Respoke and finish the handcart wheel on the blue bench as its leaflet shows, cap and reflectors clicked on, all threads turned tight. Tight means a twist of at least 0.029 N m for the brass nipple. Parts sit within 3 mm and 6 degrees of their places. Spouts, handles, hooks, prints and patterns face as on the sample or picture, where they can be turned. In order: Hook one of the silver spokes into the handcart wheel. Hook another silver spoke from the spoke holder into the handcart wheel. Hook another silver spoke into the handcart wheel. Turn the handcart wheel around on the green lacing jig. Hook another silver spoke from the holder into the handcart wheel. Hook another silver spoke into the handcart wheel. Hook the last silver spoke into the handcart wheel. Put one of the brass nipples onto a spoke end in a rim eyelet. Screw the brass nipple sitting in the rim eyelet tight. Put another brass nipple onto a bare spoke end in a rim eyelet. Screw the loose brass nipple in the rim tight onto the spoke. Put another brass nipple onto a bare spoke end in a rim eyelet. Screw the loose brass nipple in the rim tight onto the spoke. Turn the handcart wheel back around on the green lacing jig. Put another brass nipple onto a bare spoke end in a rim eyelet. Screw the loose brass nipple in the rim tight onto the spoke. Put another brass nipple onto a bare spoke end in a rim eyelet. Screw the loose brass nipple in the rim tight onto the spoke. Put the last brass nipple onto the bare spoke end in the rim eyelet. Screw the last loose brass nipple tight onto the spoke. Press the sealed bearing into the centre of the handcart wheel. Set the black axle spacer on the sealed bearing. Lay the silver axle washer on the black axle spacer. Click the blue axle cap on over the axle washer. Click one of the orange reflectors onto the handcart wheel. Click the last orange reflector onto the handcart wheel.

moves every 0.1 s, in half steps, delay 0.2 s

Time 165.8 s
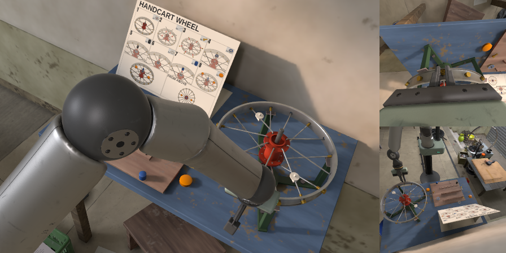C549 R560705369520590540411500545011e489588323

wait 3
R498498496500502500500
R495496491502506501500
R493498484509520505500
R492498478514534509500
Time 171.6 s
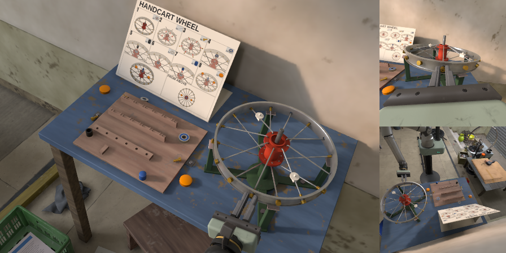C549 R560703370546500589588489455011e521620283

R500502500543502590500
R500502500543502590500
R500502500543500590500
R500502500543500590500
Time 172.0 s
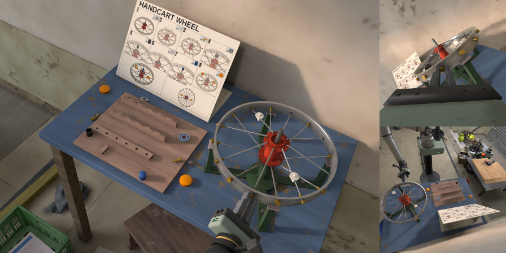C549 R560703370545500589571560464012e521626272

R502502501542502591500e498536452
R502502501542500591500
R500502500541500588500
R500502500538502580500
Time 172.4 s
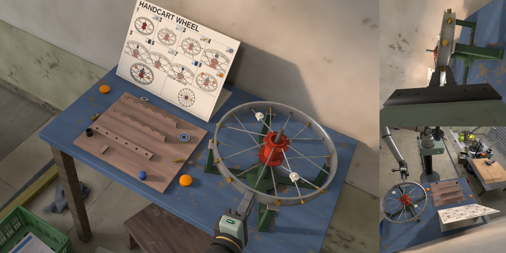C549 R560703370545500589514599493012e521633262

R502502501532502568500
R502500501523500550500
R502500501516500534500
R502500501509500518500
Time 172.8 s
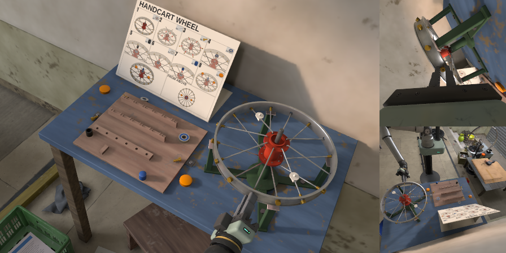C549 R560703370546500589456587523012e520640254

hold
hold
R502500501498500499510
R502500501498500499507
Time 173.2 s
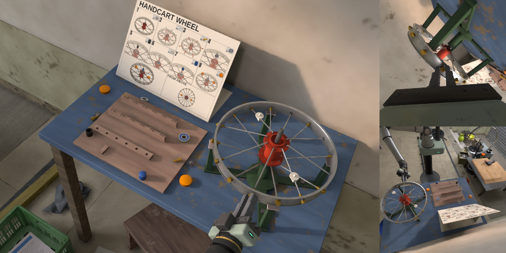C549 R560703370545500589442576529012e519643252

hold
hold
R498500499500500497500
R500500497493500484500
